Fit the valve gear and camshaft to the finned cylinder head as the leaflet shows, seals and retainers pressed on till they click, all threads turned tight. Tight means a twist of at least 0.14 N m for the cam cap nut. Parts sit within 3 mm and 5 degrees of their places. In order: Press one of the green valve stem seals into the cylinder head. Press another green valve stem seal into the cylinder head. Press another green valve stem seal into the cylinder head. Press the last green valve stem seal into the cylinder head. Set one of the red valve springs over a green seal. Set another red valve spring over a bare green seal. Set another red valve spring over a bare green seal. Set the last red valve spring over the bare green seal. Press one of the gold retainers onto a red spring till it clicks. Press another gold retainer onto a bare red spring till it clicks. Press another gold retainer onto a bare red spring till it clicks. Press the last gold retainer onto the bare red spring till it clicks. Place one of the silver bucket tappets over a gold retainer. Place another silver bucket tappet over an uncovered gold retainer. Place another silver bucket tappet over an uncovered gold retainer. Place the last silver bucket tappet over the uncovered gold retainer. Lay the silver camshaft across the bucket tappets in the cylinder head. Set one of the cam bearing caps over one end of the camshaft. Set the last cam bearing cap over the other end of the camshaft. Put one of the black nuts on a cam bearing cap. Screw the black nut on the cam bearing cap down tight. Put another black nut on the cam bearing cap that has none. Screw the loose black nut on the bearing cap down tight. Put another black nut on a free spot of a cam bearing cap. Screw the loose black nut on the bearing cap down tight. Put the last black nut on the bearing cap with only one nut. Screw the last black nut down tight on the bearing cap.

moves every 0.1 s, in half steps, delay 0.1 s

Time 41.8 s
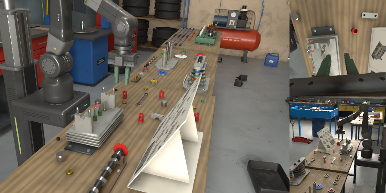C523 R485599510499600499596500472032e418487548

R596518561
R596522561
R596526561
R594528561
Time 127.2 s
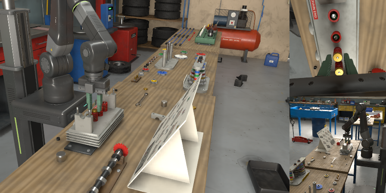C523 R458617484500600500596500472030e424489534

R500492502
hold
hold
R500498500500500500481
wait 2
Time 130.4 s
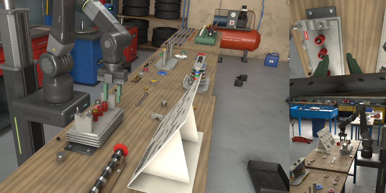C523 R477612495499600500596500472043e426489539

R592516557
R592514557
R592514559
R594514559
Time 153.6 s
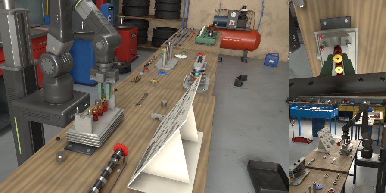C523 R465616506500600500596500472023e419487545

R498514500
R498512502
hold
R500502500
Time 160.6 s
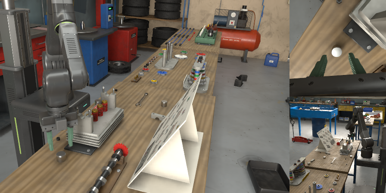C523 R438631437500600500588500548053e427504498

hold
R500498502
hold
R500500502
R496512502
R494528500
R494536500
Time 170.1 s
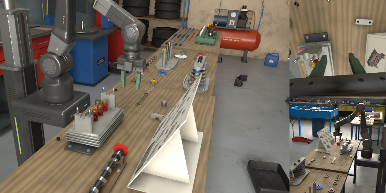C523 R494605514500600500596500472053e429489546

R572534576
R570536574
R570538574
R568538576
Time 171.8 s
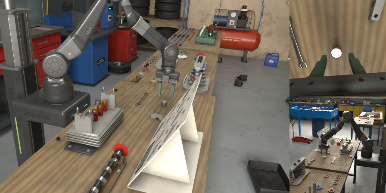C523 R535631557500600500596500471053e468509563

R496498498
R496498496
hold
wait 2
R496514502
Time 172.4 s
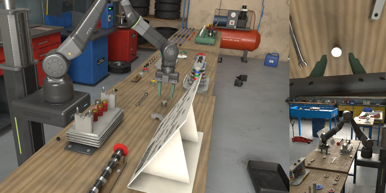C523 R534631557500600500596500471053e468508563

R494528502
R494536502
R496536500
R496534500
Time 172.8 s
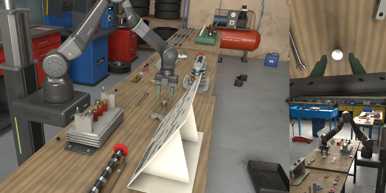C523 R534637557500600500596500471053e471512564

R496530500
R498516500
R498504498
hold
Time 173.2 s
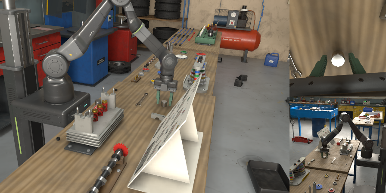C523 R534643557500600500596500471053e474514564

R498498498500500500460
R498498500500500500460
R498498500500500500460
hold
R498498500500500498460
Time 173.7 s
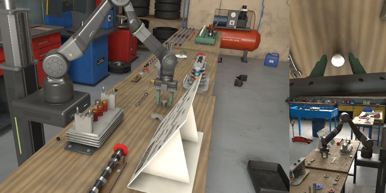C523 R534643557500600500596500471047e474514564

R498500500500500498490
R498500498500500500490
R498500498500500500490
hold
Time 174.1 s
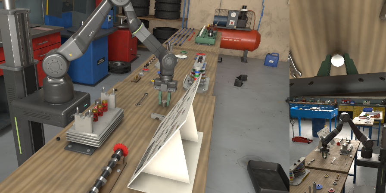C523 R534643557500600500596500471031e474513564

hold
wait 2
R498478500
R496456496
R481434483
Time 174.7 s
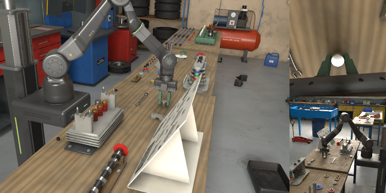C523 R534641557500600500596500471031e473513564

R463426463
R444430446
R430442434
R424448428
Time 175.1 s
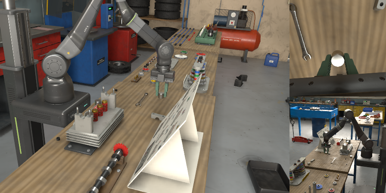C523 R527627551501600500596499472031e461503560

R424448426500500502500
R426448428
R426448428
R424450428
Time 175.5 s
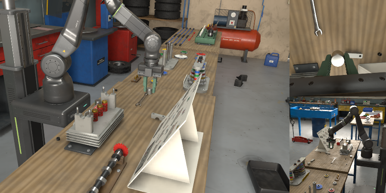C523 R511616535500600500596500472031e446494552

R424452426
R424456426
R422460424
R420468422
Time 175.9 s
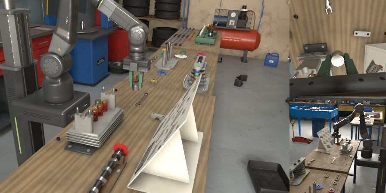C523 R493605518500600501596500472031e426488547

R420478420
R420490420
R420502420
R420514420
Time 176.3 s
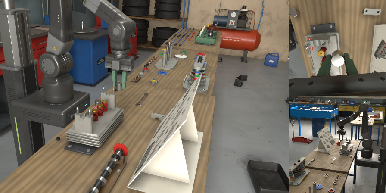C523 R478602503500600501596500472031e418487546

R422522422498500500500
R430532432
R444538444
R469542467
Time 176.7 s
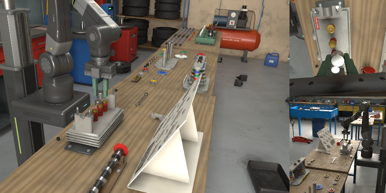C523 R462606488501600500596499471031e417487541

R490542488
R500526500
R500508502
hold
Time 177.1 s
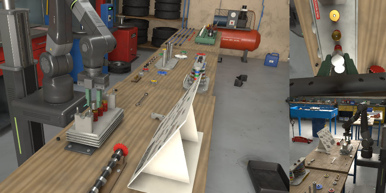C523 R458614483500600500596500472031e421488536

hold
R500500500
hold
R500504500
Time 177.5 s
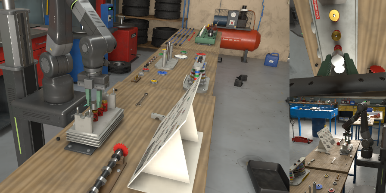C523 R458614483500600500596500472031e421488536

R500514502
R500522502
R500524502
R502524502
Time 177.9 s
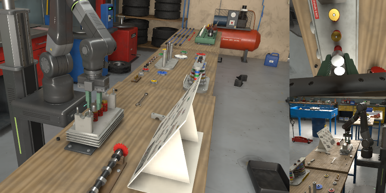C523 R458616483501600500596499472031e423489535

hold
hold
hold
hold
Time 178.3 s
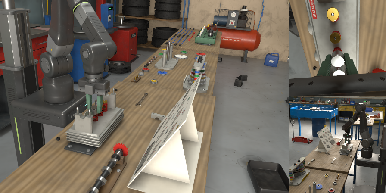C523 R458620483500600500596500472031e425490533

hold
hold
R500500502
hold
hold
R500498502
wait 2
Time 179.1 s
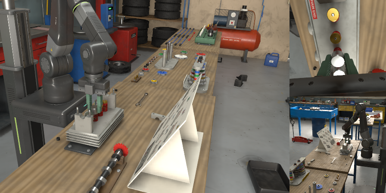C523 R458619484500600500596500472031e425490533

R498506502
R498512502
R500510500
hold
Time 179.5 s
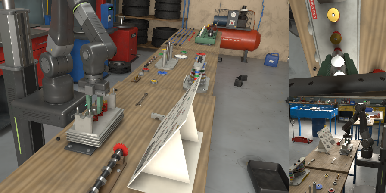C523 R458621484500600500596500472031e426490532

hold
hold
R498500502500500500512
hold
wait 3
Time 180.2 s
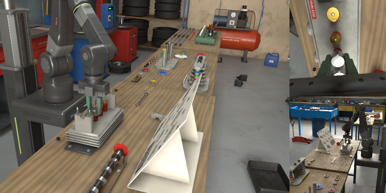C523 R458621484500600500596500472031e426490532

hold
hold
hold
R500478502
R504456506500500500510
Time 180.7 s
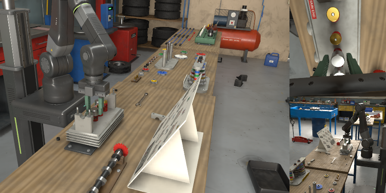C523 R458621484500600500596500472043e426490532

R525442525
R549440549
R568444564
R574452572
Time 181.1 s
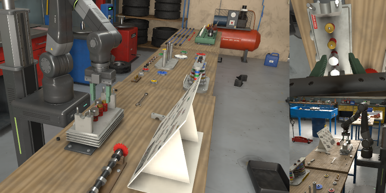C523 R467608492500600500596500472053e419487542

R578460578
R580470580
R584482580
R584492582
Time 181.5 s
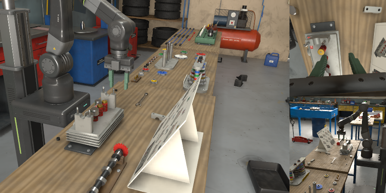C523 R484601508500600499596500472053e421487547

R584502582
R584508582
R584516582
R584522580
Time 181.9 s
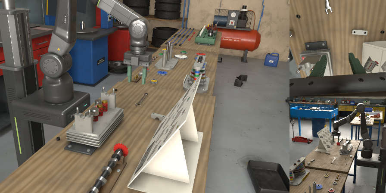C523 R500602523500600499596500472053e428489549

R584524580
R584526580
R582526580
R582526578
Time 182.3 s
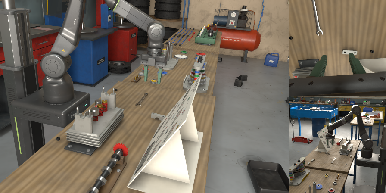C523 R518607540500600499596500471053e442493554

R582526578
R582526580
R580526580
R580526578
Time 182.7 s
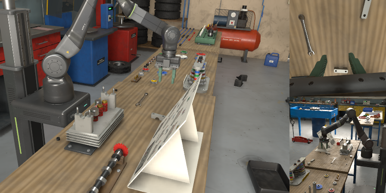C523 R536612557500600499596500471053e457501561

R580524578
R580524578
R580524578
R580524578
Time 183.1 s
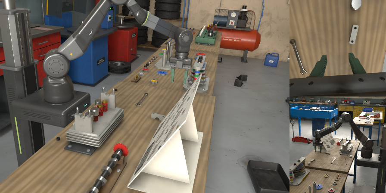C523 R554618574500600500596500471053e471512570

R580522578
R580524576
R574528568
R562532558
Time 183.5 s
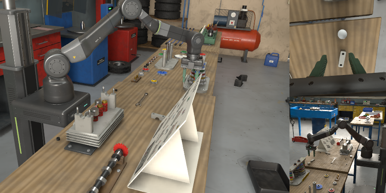C523 R573624592500600500596500472053e487533581

R535536535
R512536514
R500522502
hold
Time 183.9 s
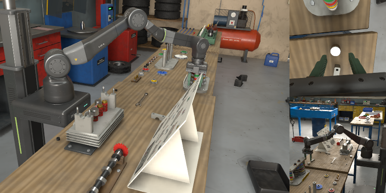C523 R578632597500600500596500471053e491542584

hold
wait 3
R498496496
hold
hold
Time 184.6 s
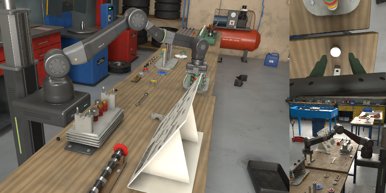C523 R578631597500600500596500472053e491542584

hold
R494512502
R490528506
R490536506
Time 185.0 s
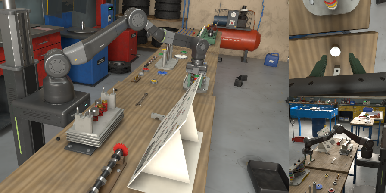C523 R578633597500600500596500472053e491542585

R494536504
R496534500
R498530498
R498516498
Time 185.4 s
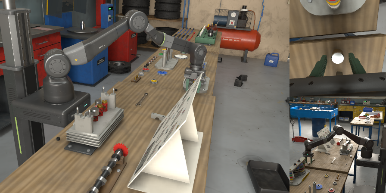C523 R577640598500600500596500472053e492545585

hold
hold
R498498500502500500460
R498498498500500500460
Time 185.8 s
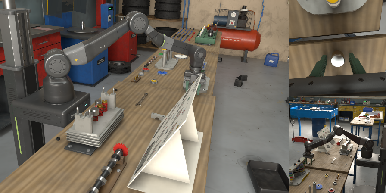C523 R577643598500600500596500472053e493546586

R498498498500500500460
hold
R498498498500500500460
R498498498500500500490
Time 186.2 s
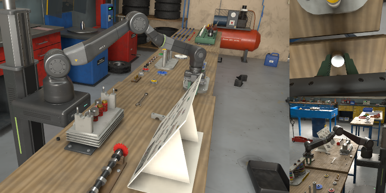C523 R577643598500600500596500472031e493546586

R498498498500500500490
R498498500500500500490
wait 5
R498476498
R494456494
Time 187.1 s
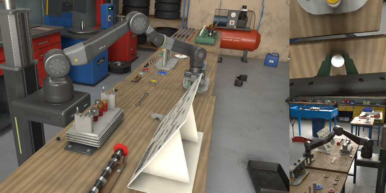C523 R577642598500600500596500472031e493545585

R475438479
R455434461
R436442442
R422458430
